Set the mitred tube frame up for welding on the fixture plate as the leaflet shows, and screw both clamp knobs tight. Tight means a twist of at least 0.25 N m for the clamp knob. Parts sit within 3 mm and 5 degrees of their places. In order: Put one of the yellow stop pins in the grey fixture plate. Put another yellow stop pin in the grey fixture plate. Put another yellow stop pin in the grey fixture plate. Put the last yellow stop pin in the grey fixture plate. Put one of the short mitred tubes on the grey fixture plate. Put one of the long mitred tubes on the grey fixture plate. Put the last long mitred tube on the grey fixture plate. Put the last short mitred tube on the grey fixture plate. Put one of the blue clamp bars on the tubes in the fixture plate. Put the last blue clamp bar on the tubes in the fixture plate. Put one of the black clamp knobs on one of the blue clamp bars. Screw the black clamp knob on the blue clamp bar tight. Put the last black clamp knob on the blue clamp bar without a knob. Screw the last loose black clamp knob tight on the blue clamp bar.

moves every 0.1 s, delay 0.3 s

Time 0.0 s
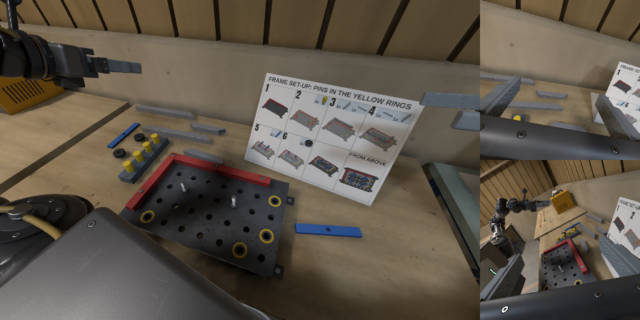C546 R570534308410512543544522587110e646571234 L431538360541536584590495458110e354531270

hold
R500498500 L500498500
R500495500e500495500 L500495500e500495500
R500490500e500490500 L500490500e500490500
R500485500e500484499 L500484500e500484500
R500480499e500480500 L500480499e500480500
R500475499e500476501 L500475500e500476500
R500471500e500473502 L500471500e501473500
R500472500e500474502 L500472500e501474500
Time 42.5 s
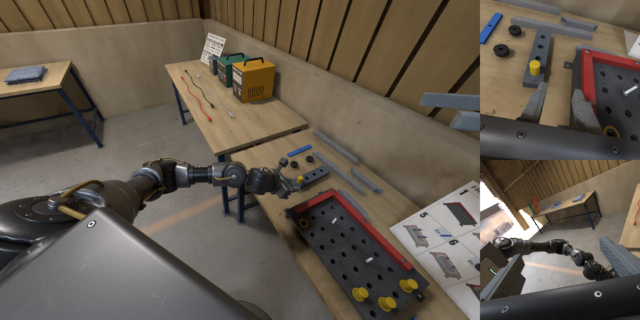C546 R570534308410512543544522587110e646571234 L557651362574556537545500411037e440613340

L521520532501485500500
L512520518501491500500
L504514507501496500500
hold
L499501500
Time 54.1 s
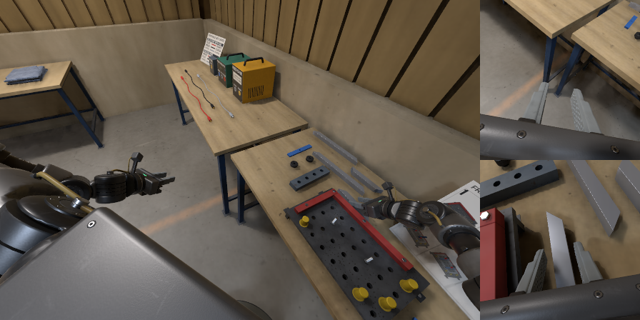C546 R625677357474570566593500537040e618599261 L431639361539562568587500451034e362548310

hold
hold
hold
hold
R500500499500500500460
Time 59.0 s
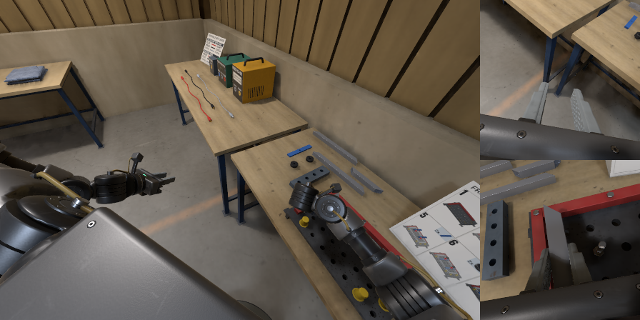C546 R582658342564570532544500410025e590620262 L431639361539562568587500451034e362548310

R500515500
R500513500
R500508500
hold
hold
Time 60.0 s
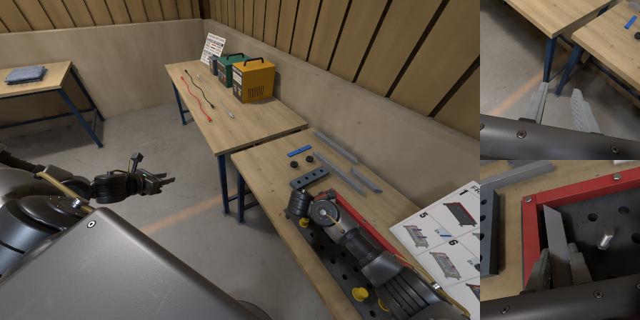C546 R582667342564570531544499410029e590619263 L431639361539562568587500451034e362548310

R500492500
R500485500
R500487500
hold
hold
R501500500500500500492
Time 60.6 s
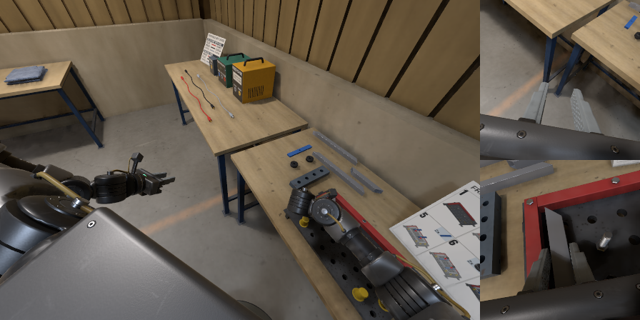C546 R582664342564570531544499410029e590620262 L431639361539562568587500451034e362548310

hold
hold
hold
R500499500
R500499504501500500496
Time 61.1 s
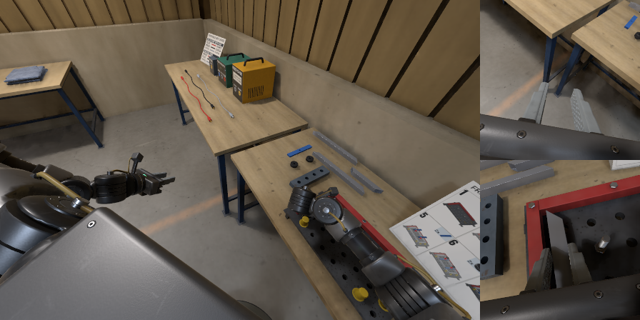C546 R582663342564570531545499410025e590620262 L431639361539562568587500451034e362548310

R500499508
R500500511
R500500510
R500500506500500500505
hold
hold
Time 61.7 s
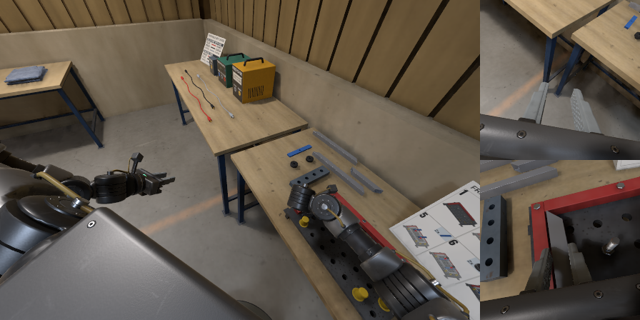C546 R582663346564570532544500410025e589617265 L431639361539562568587500451034e362548310

hold
hold
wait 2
R500500502500500500515
R500500501500500500509
hold
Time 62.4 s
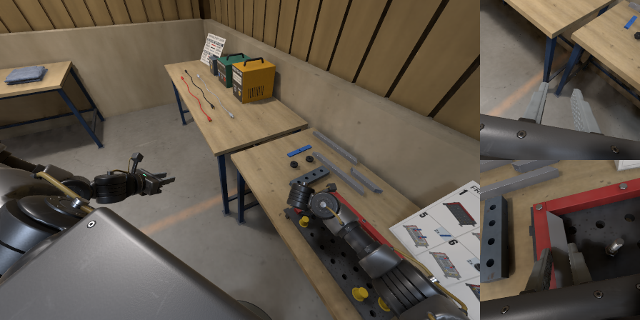C546 R583663347564570531544500410025e589617266 L431639361539562568587500451034e362548310

hold
hold
hold
hold
hold
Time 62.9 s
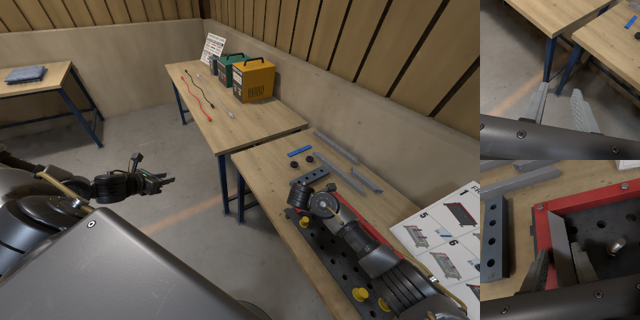C546 R583663347564570531544500410034e588617266 L431639361539562568587500451034e362548310

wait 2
R501485499
R502470498
R512460494500499500500
R524462489
R539476482500498499500
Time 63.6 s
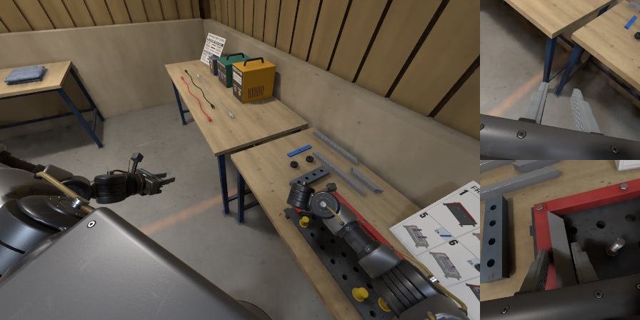C546 R583661346564570531544500410034e589617265 L431639361539562568587500451034e362548310

R549491477501498499500
R555502474501497498500
R555503475501497498500
R553503475500497499500
R554502474500497499500
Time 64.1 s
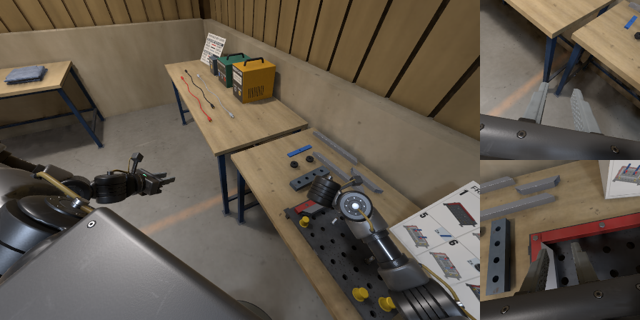C546 R596647340563570533547500412034e597621257 L431639361539562568587500451034e363548310

R552502473501497499500
R552502471501497498500
R549502468501497499500
R547501464500497499500
R541500459501497499500
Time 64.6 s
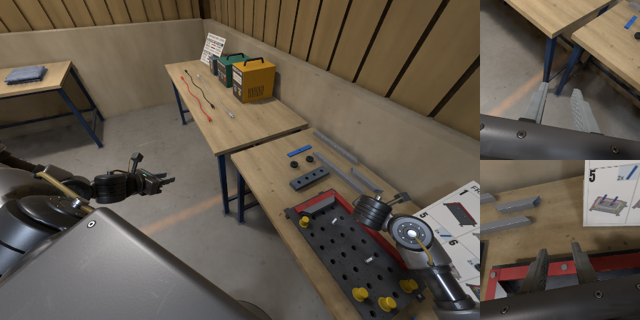C546 R623648328563568538552500414034e614622238 L431639361539562568587500451034e362548310

R536498455501497499500e520495445
R531497451501497499500e515495441
R527497448500497499500
R520496445500497499500
R514496444501497499500
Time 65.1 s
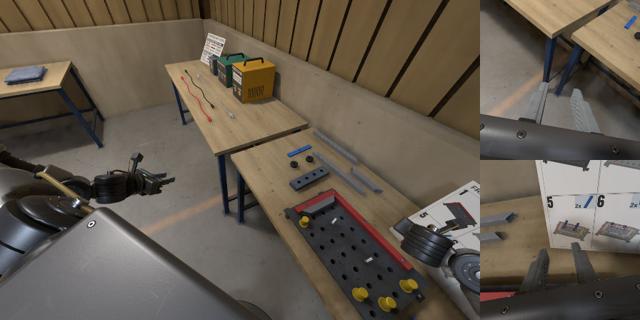C546 R645648309562566542556500417034e627619214 L431639361539562568587500451034e362548310

R509496442501498499500
R506495442500498499500
R503495442500498499500
R501495442
R500495444501498499500
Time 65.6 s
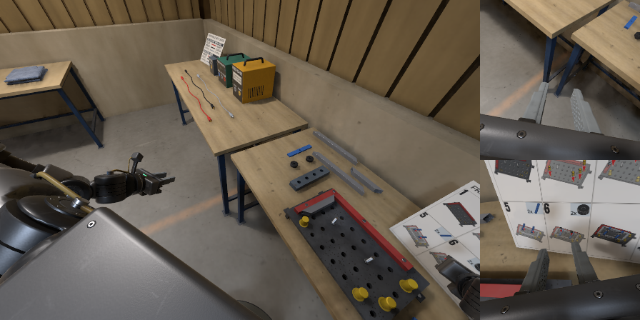C546 R654647282561565546560500420034e634609183 L431639361539562568587500451034e362548310

R500494447
R501494449500498499500
R501495451500498499500
R501496450501498499500
R502496446501499499500
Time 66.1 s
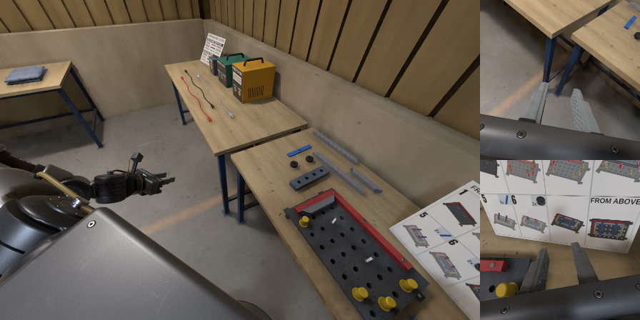C546 R655644254560564549563500422034e638581157 L431639361539561569587500451034e362548310

R503494442500499498500
R504494439500499498500e503477511
R503494439500499498500e496485494
R503494438501499498500e494490488
R501495443501499498500e494494486
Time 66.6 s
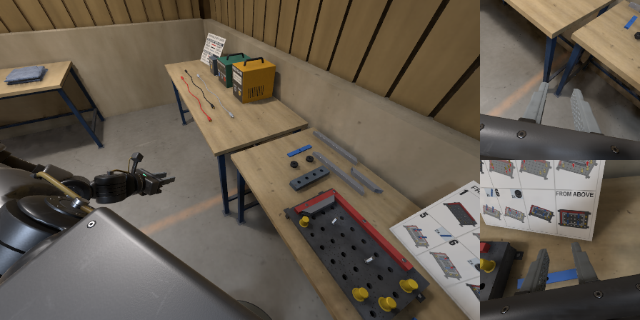C546 R655641225558563552566501425034e647548167 L431639361539562568587500451034e362548310

R501497453500499499500e493496486
R500499467500499499500e495498488
R500500483e497501493
hold
hold
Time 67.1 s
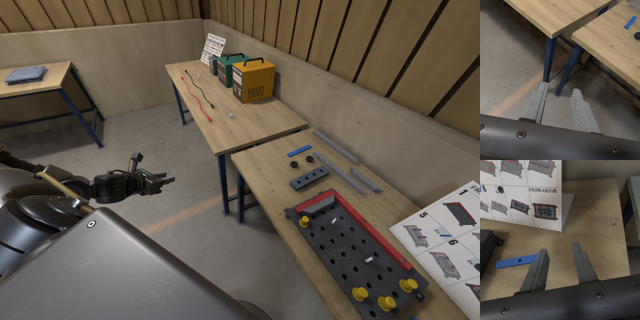C546 R655638200557562554568500427034e645544163 L431639361539562569587500451034e362548310

hold
hold
hold
B502500499
B509500493
B519500485
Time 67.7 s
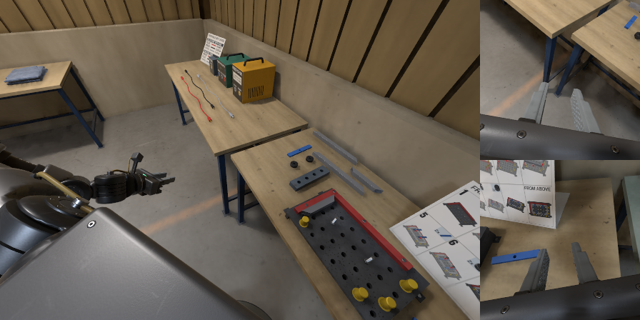C546 R655638196558561554569500427034e644544161 L431639361539562568587500451034e362548310

B530499475
R502501502 L503501504 B541499467
B551498460
L503501502 B558498455
B563497449
